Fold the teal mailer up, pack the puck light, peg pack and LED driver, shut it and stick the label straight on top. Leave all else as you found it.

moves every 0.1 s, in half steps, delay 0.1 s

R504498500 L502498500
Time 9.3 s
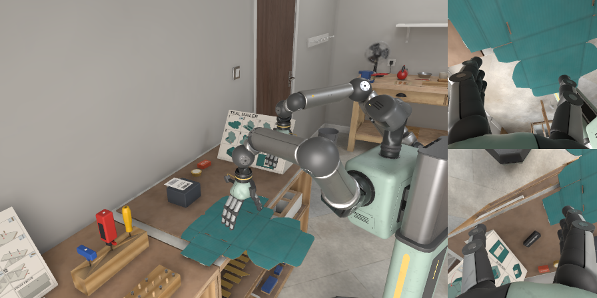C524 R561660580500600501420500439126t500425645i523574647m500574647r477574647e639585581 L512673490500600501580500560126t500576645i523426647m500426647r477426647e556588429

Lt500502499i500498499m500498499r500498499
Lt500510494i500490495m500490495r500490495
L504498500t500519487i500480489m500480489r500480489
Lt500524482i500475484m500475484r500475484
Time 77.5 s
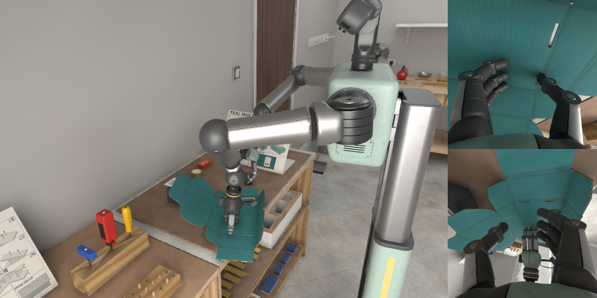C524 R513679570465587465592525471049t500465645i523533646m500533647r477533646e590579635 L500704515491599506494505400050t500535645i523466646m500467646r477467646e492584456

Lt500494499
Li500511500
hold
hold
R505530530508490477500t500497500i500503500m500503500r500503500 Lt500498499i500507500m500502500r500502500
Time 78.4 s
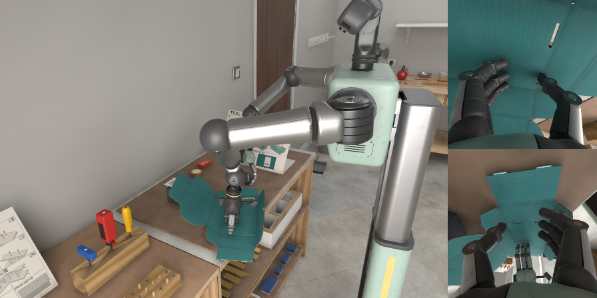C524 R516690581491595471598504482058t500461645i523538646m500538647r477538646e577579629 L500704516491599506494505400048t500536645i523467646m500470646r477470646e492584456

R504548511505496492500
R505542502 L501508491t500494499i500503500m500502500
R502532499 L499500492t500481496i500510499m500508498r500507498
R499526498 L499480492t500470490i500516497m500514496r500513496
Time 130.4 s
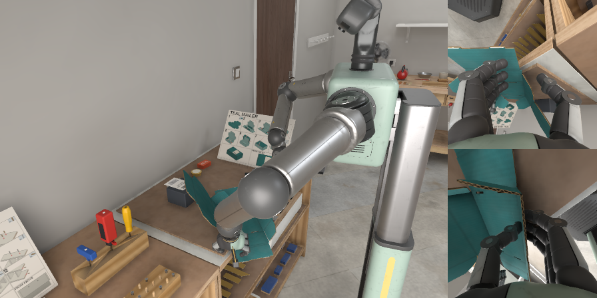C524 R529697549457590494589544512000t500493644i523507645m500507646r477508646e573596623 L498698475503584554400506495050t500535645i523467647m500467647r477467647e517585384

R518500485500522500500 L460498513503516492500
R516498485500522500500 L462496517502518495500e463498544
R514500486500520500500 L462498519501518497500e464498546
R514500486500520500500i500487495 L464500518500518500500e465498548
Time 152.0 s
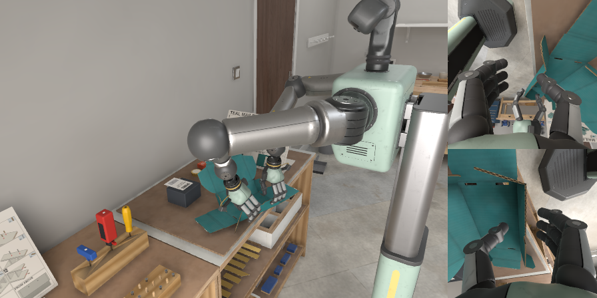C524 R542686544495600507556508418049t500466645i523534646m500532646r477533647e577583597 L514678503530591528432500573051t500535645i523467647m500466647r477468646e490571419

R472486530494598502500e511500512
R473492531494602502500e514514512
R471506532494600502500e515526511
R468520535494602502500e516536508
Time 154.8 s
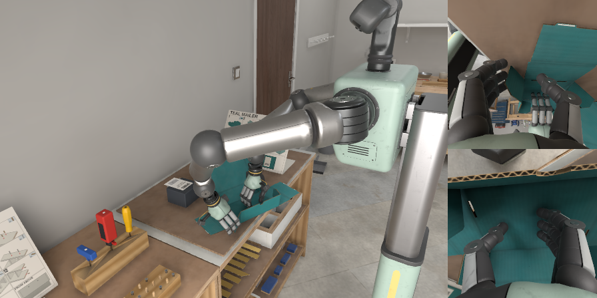C524 R527703558498600501417499444050t500465645i523532647m500534647r477535647e581599595 L495699514533590530441494581051t500535645i523467647m500466647r477467646e488585437

Rt500501501 L485494552514492510500m500503500
L493490549514490517500
Rm500502501r500498500 L508486546513488522500m500501500
L524488542512490516500r500501501
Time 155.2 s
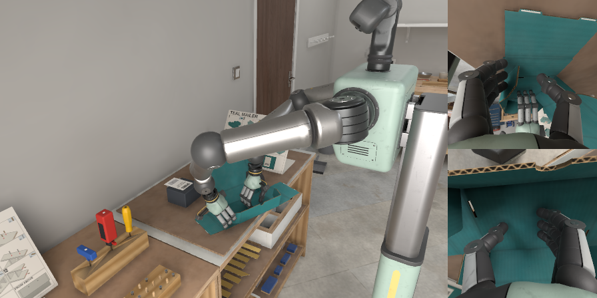C524 R527703558499600501417500444050t500465645i523532647m500534647r477534647e581599595 L492698524523589539438482577050t500535645i523467647m500467647r477466646e488586438

Ri500506502 L536492538509494509500
Ri500506501 L541496534503498505500
Rm500501500 L542498532500500503500
Rt500501500i500507501 L531500523
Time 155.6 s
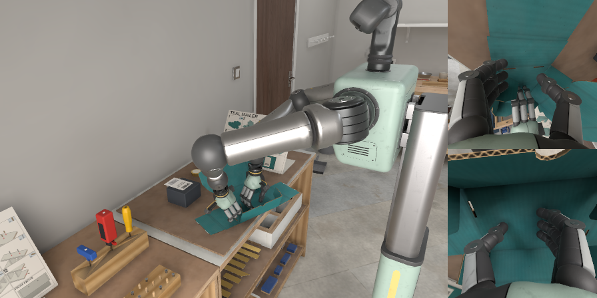C524 R527703558498600502417500444050t500465645i523532647m500534647r477533647e581599595 L498696532514588546437472572050t500535645i523467647m500467647r477468647e488588438

L519500513498500501500
L509496506497500500500r500499500
L502486503496502498500
L496462505489504495500e493464525
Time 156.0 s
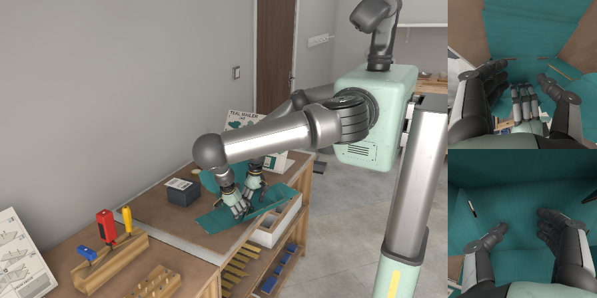C524 R527703558498600501417499444051t500465645i523532646m500534647r477533647e581599595 L503695535513589544437473573050t500535645i523467647m500467647r477468647e488588441

L495440506484504494500r500499499
Ri500508502m500500501r500499500 L494434495488496496500r500499499
L498444472500484500500
L499458442519464506500
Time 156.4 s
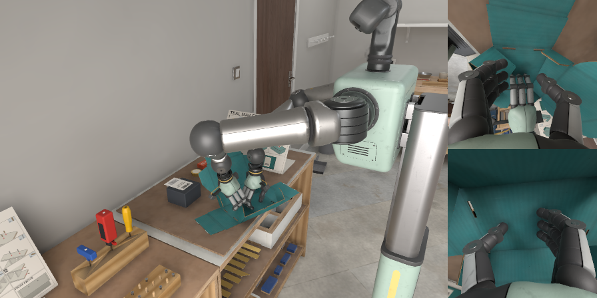C524 R527703558498600501417499444051t500465644i523532646m500534647r477534647e581599596 L502684535516592537437481575050t500535645i523467647m500467647r477468646e487580444

Rt500500502 L500470424532450511500
L501482446526464509500
Rm500499501 L499494481
L499500506
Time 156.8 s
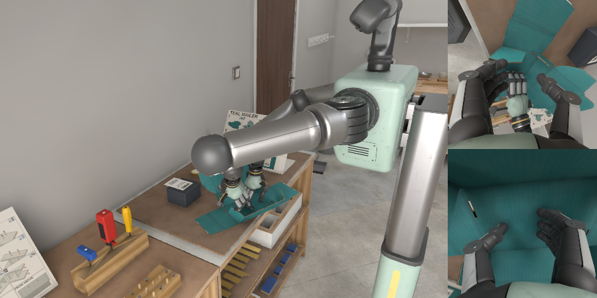C524 R527703558498600502417499444050t500465645i523532646m500534647r477533647e581599596 L502677522499584554421466551050t500535645i523467647m500467647r477467646e491581418

Rm500499500
Ri500509501 Lt500502500i500498500m500498500r500498501
Lt500505500i500495500m500495500r500495501
Rm500498500 Lt500508500i500492500m500491500r500492500
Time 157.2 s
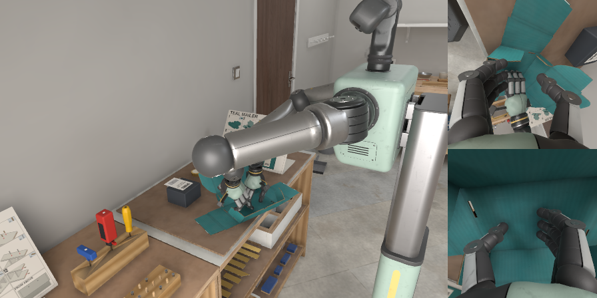C524 R527703558498600501417499444050t500466645i523533647m500534647r477533647e581599596 L501677523498584554420466550050t500535645i523467647m500467647r477467646e491581418

Lt500511500i500489500m500489500r500490500
Lt500512500i500488500m500488500r500488500
Rr500501500 Lt500513500i500488500m500488500r500488500
Lt500513500i500488500m500488500r500488500
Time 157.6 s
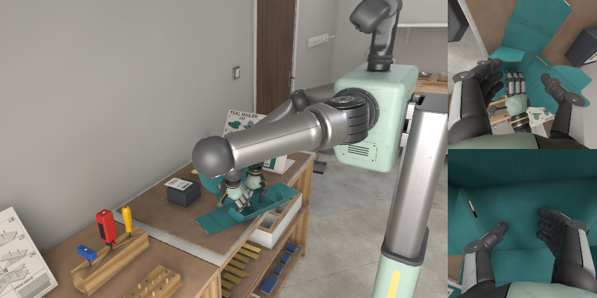C524 R527703558498600501417499444050t500465645i523533646m500534647r477533647e581599595 L501677522498584554420466550071t500544645i523456647m500456647r477457647e491581417

Rm500497500 Lt500513500i500488500m500488500r500488500
Ri500508502 Lt500514500i500488500m500488500r500488500
Lt500513500i500488500m500488500r500488500
Lt500513500i500488500m500488500r500488500
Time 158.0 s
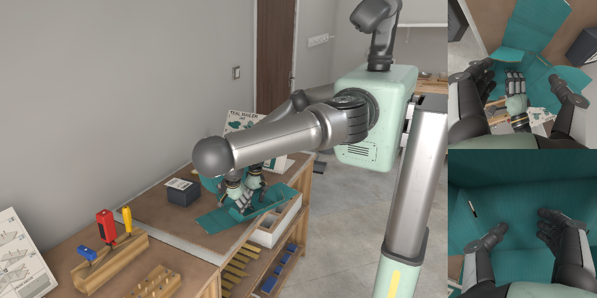C524 R527703558498600502417500444050t500465645i523533646m500534647r477533647e581599595 L501677522498584554420466550099t500559645i523442647m500442647r477442647e491581417

Rt500500501 Lt500512500i500490500m500489500r500488500
Rm500497500 L501502502t500511499i500489498m500489498r500489498
L501524504501498502500t500511496i500489496m500490496r500490496
L500556510502496506500t500513493i500489494m500489494r500490494
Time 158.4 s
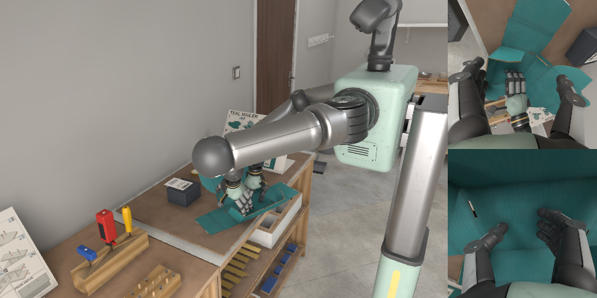C524 R527703558498600501417499444050t500465645i523533647m500533647r477533647e581599595 L501677522498584554420466550126t500573645i523428647m500427647r477427647e491581417

Rm500497500 L500570517505496507500t500513492i500488493m500488493r500488493
L497564524506496505500t500514491i500488492m500488492r500488492e499538530
L489546530508500497500t500513490i500487491m500488491r500487491
L477528536512506486500t500513489i500487491m500487491r500487491
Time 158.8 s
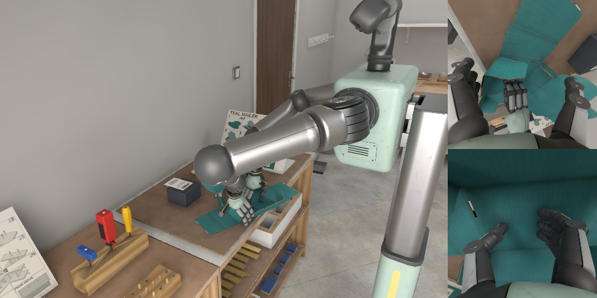C524 R527703558498600501417499444050t500465645i523533647m500533647r477533647e581599595 L501690526494582556420462547126t500586638i523414640m500414640r477414640e491589422

L471520535513512474500t500513489i500487492m500487491r500487492
L471520532511518463500i500491494r500490493
L478522528506526457500r500493495
Rm500498500 L486526522504532453500
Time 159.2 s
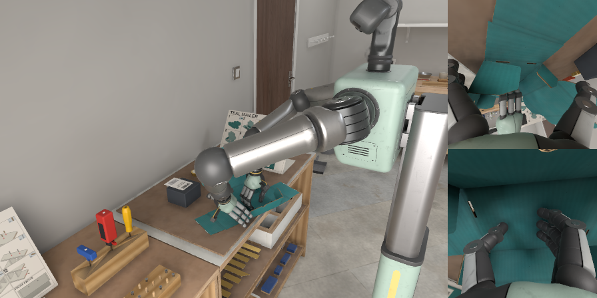C524 R527703558498600501417499444049t500465645i523533647m500532647r477533647e581599595 L496696533514577563419472551126t500600627i523399629m500400630r477398628e491593428

L492516516501522467500r500497498
L499506508500510486500
Rm500499500 Lr500502501
Lr500501501
